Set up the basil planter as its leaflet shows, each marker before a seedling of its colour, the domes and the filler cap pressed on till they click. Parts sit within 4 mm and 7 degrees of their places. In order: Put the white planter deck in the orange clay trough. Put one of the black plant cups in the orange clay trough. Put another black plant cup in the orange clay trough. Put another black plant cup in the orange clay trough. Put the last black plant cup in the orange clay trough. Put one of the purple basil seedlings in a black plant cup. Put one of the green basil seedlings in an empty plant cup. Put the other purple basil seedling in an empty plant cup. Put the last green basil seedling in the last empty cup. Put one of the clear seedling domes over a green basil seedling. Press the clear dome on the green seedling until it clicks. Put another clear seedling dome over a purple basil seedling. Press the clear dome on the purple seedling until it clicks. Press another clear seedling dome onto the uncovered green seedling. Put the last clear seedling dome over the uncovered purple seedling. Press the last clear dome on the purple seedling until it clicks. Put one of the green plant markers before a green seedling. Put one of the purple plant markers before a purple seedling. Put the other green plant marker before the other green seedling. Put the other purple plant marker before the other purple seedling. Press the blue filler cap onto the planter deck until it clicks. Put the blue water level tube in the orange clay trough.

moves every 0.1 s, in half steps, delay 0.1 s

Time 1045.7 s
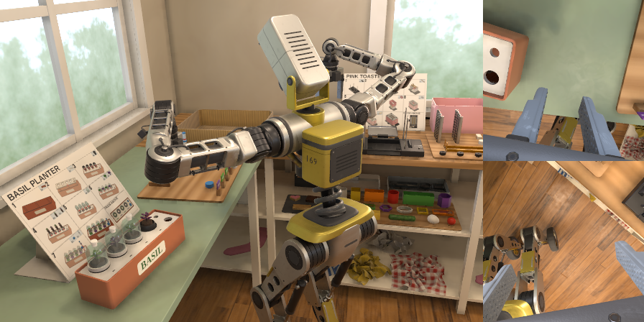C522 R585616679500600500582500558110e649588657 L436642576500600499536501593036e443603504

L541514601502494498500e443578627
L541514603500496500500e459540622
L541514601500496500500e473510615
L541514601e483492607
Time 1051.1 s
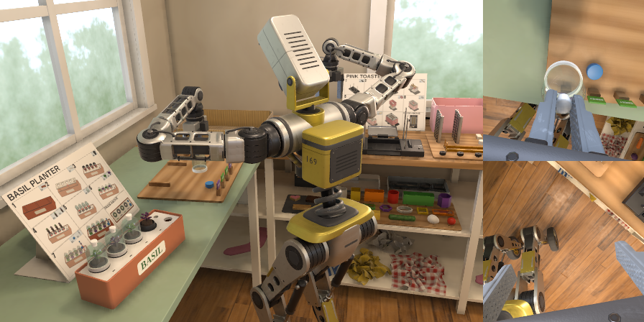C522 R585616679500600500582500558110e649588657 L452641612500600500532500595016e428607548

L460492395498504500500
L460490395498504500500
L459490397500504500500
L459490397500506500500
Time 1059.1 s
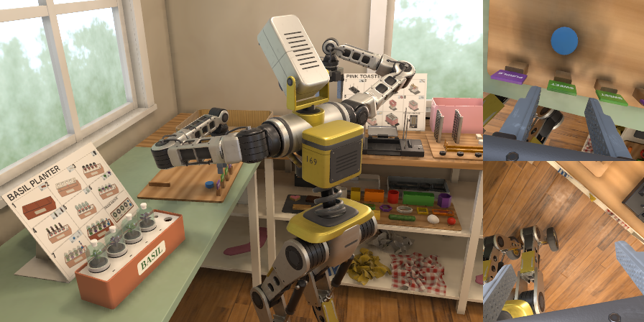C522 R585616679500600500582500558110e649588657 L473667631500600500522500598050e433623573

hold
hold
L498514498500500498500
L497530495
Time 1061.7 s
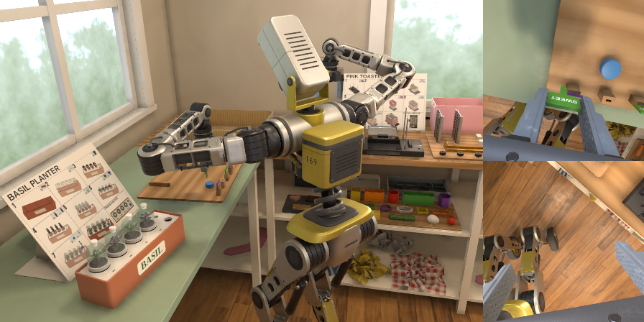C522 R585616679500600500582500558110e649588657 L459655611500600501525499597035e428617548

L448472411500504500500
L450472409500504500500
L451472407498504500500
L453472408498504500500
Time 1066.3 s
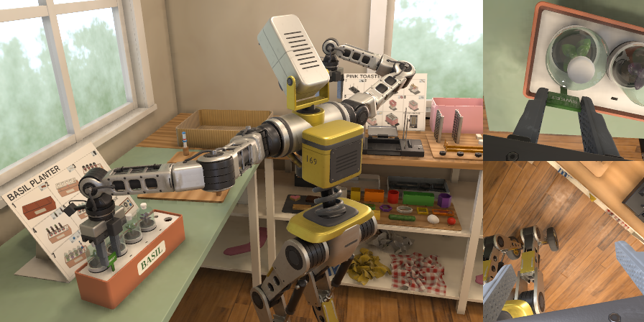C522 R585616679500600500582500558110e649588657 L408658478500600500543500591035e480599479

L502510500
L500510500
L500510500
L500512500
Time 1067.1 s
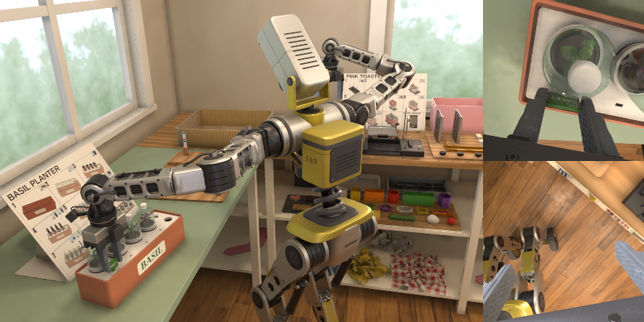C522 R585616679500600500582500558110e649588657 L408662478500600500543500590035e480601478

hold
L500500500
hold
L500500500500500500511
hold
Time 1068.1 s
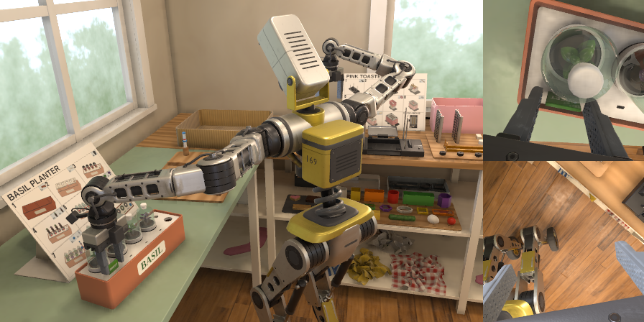C522 R585616679500600500582500558110e649588657 L408663478500600500543500590046e480601478

L502448509
L501424523
L503424550
L508438575500496498500
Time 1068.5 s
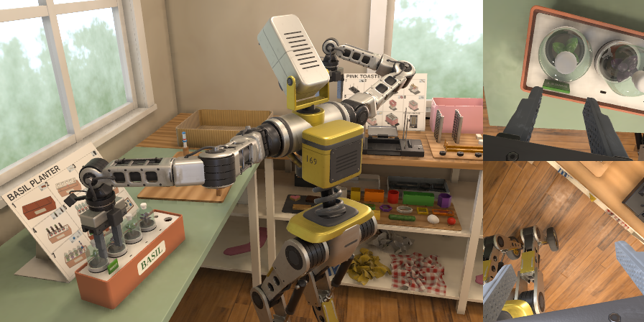C522 R585616679500600500582500558110e649588657 L408650482499600500543500590046e480597479

L510458592
L513474601500496500500
L516486606500496500500
L520492605500496500500
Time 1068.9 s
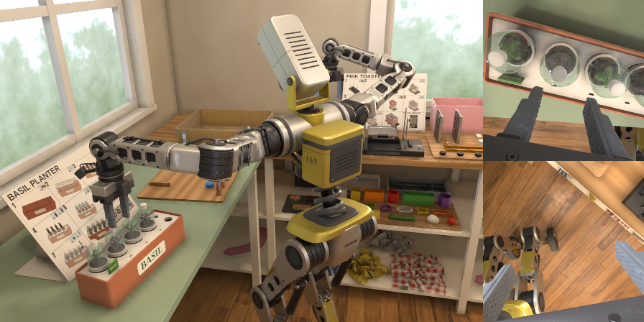C522 R585616679500600500582500558110e649588657 L411642502500600500540500592046e480593480

L522498605502496498500
L524500604502494498500
L528502605
L531502603500496500503e460508516
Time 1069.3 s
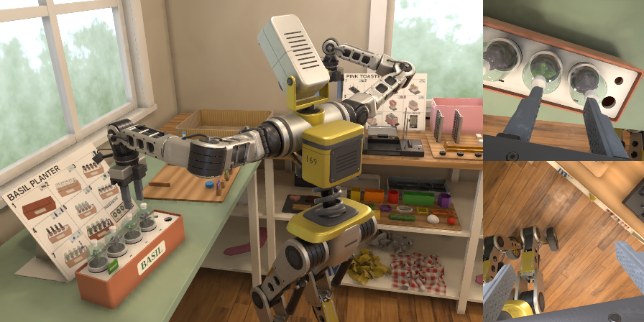C522 R585616679500600500582500558110e649588657 L415641522500600500537500593046e475592482

L533502601502496500500
L535502600502494500500
L540502599
L542502599500496498500
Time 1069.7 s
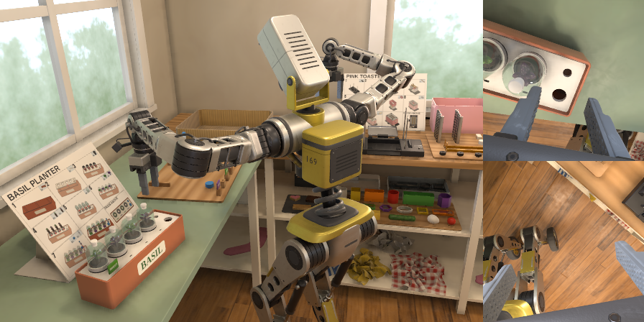C522 R585616679500600500582500558110e649588657 L424642547500600500533500594049e465593487

L544502598500494498500
L546502596
L551502593502496500500
L553502594502494500500
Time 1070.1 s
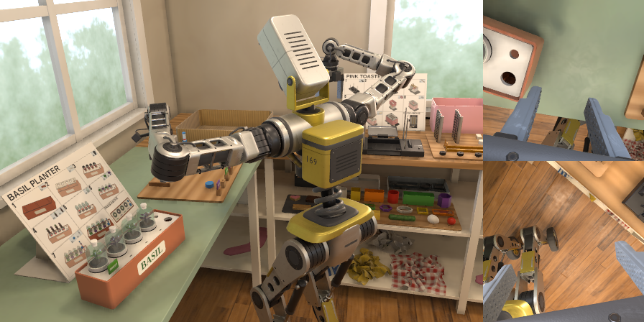C522 R585616679500600500582500558110e649588657 L434642568500600499531500595049e450599497

L555502592500494498500
L558502591500496498500e434570625
L560504589500496500500e451542622
L563506588500496500500e464518617
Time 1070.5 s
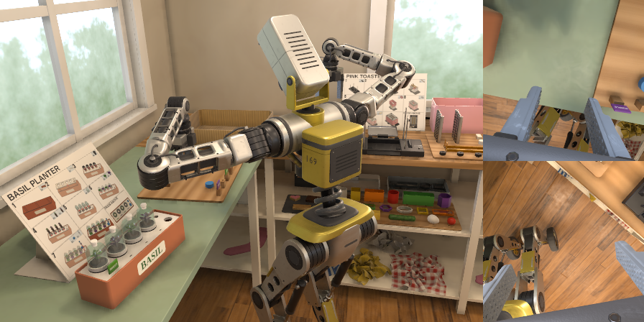C522 R585616679500600500582500558110e649588657 L447642588500600500527500596049e434615520

L565510586500496498500e474502607
L566516582502496498500e486482599
L565532576502496500500e493476587
L561548569502496500500e500496582
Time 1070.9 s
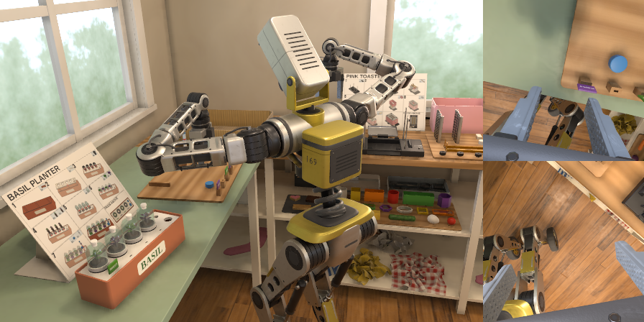C522 R585616679500600500582500558110e649588657 L459644604501600499525500597049e428616545

L545570549500496498500e506520559
L527586528
L512578511
L504556501
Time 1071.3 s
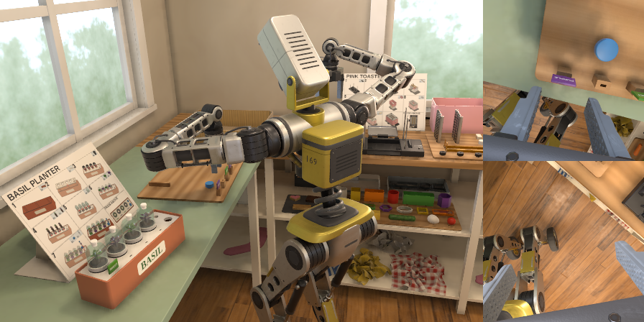C522 R585616679500600500582500558110e649588657 L469661615500600499522501598049e428618558

L500530500
L498512500
hold
hold
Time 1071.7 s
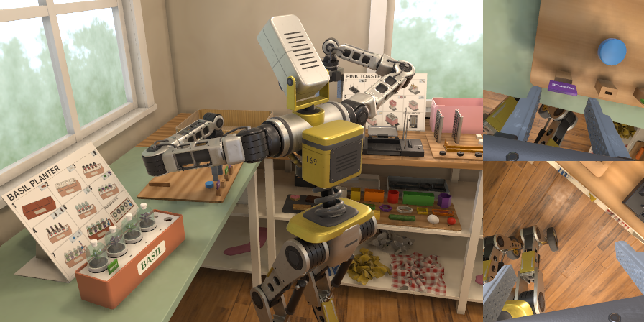C522 R585616679500600500582500558110e649588657 L469666615501600500522500598049e429622557

L500514500
L498530498502500502500
L498536498
L500534500
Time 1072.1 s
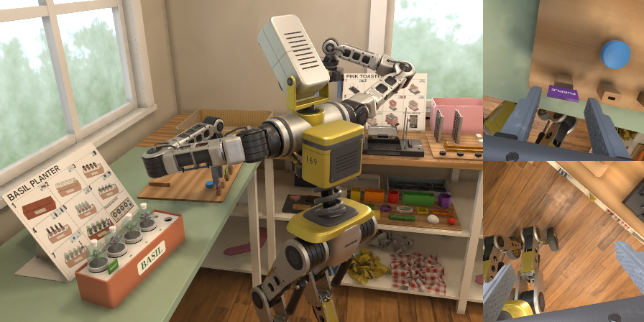C522 R585616679500600500582500558110e649588657 L469671615500600500522500598049e429623556

L500522500
hold
hold
hold
L500500502500500500475
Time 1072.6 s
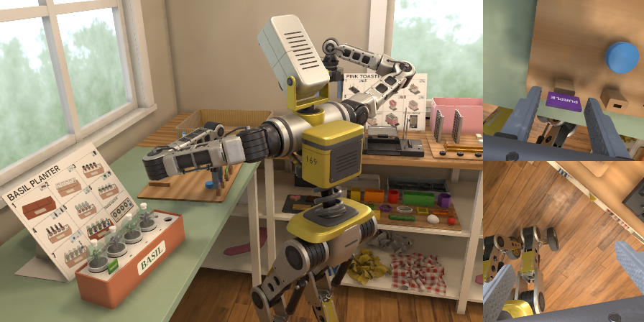C522 R585616679500600500582500558110e649588657 L469674615500600500522500598049e429625555

hold
hold
hold
L500492500
L500478500
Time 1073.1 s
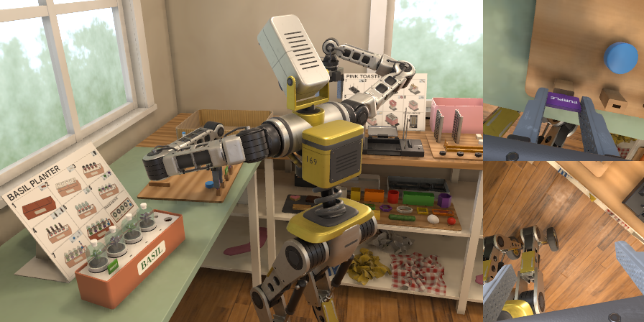C522 R585616679500600500582500558110e649588657 L469674615500600500522500598035e429625555

L500464498
L498454498
L485450484
L462448461498502500500
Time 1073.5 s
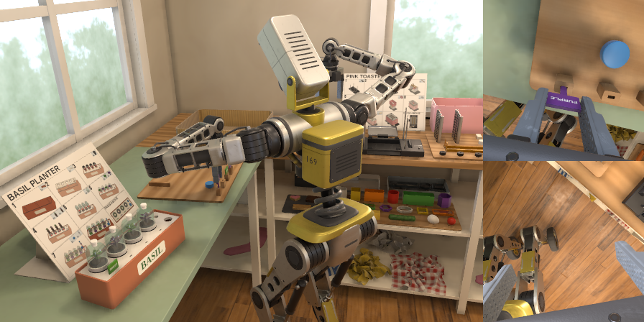C522 R585616679500600500582500558110e649588657 L469667615500600501522499598035e429623556

L444454438498504500500
L438462427500504500500
L437468423500504500500
L438468419498504500500
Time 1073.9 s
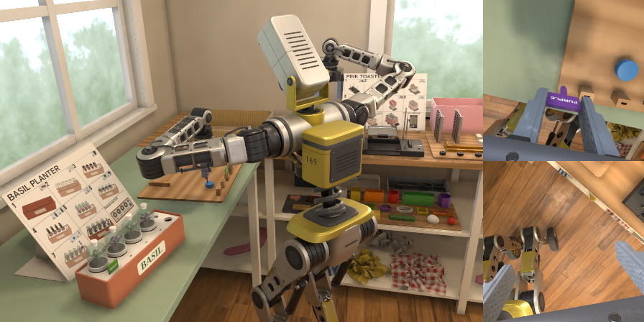C522 R585616679500600500582500558110e649588657 L458657603500600501524499597035e428617539

L438468417498504500500
L441468415500506500500
L445468414
L448468413498504502500
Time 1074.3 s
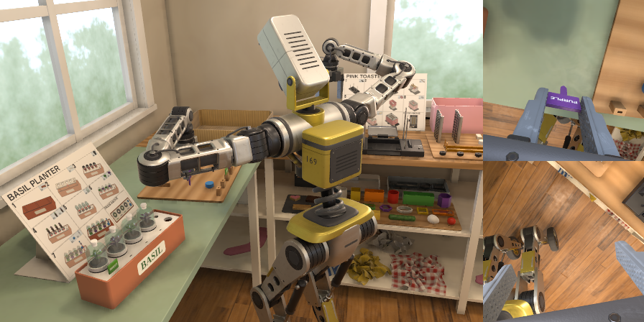C522 R585616679500600500582500558110e649588657 L445650585500600501528499596035e436611515

L450468411498506502500
L454468410e558488431
L457466409500504500500e558498439
L459468407498506500500e559492445
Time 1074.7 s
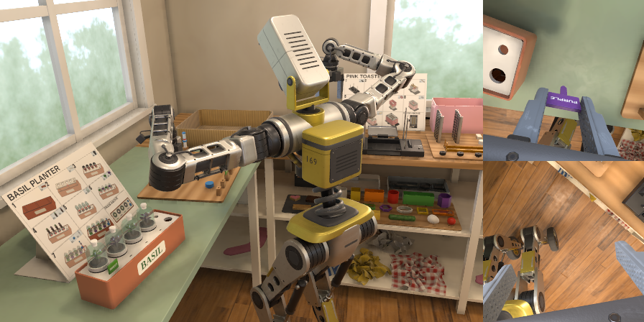C522 R585616679500600500582500558110e649588657 L434643566500600500531500595035e448607498

L461468405498506500500e562476452
L466468404498504500500e567458457
L468468403500504500500e571444465
L470468403500506502500e572438473
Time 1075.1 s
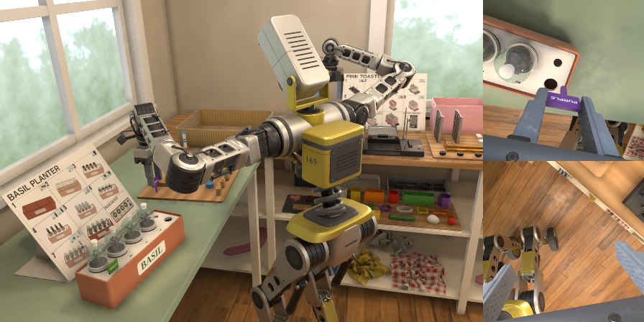C522 R585616679500600500582500558110e649588657 L426636546501600500534500594035e462602487

L474468402500506502500e567436484
L477468401e557450490
L479470399498504500500e543476491
L482478398498506500500
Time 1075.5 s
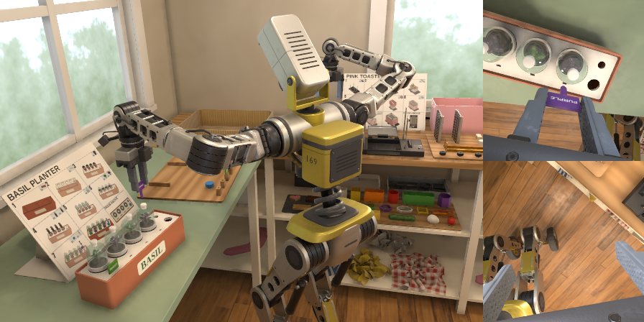C522 R585616679500600500582500558110e649588657 L420629524500600501538499593035e476589482

L486492397498506500500
L490508397500506502500
L492538414
L495574448498502500500
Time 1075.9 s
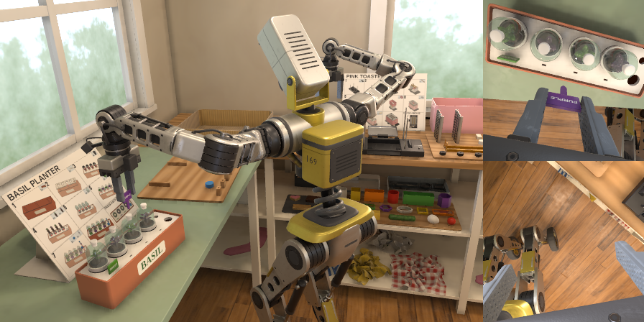C522 R585616679500600500582500558110e649588657 L416627502500600500542499591035e483590480

L497596477
L499600494e508538490
L500586498e506538491
L500562502e503526495
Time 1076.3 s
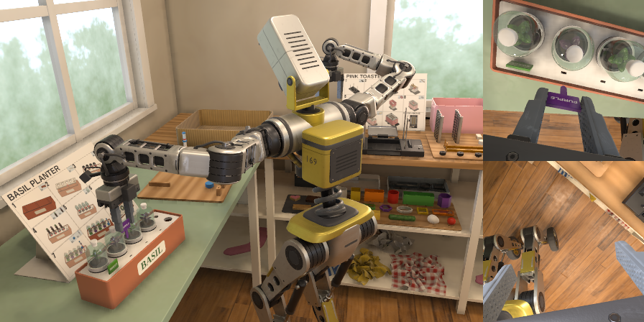C522 R585616679500600500582500558110e649588657 L415643494501600500542500591035e485596478

L500534502
L502512502
hold
hold
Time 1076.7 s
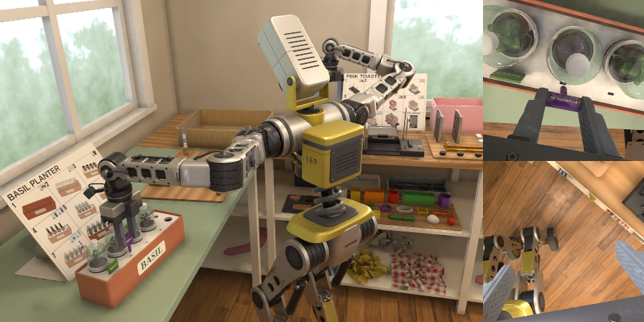C522 R585616679500600500582500558110e649588657 L415654494501600500542500591035e485600477

hold
L500502498
L500506498
L498510498
L498512498
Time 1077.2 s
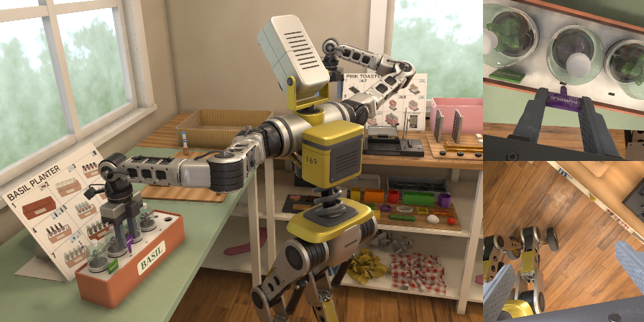C522 R585616679500600500582500558110e649588657 L416655494500600500542500591035e485600477

L500510498
L500508500
L498504502
hold
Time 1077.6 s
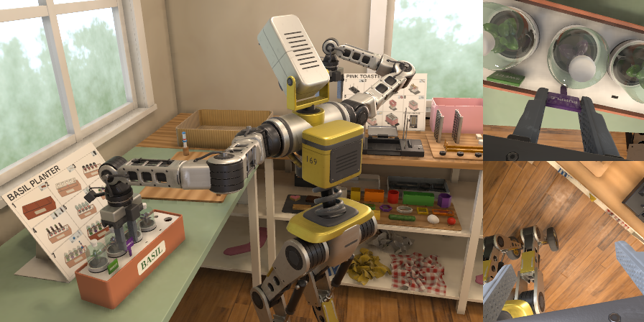C522 R585616679500600500582500558110e649588657 L415657494500600500542500591035e485600477

L495504503
hold
L500504500
L500506500
